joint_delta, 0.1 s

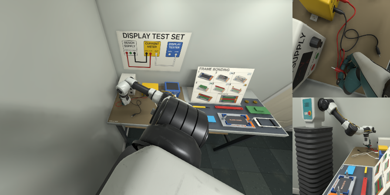R joints 8 44 82 -140 80 -12, 455 -429 36, 74 2 -67, -66 -15 -74, 0, tips 18 37 105, 19 58 107, 7 45 63, -10 43 56, -22 41 51. Torso joints 455. Base. Head -62 51. Camera 26 -73 700, 30 -56 -77, -88 -47 0

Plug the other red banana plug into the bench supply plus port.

R518483464488459449501t502514492i502486492m500499500r500499500l501499500 B500500500
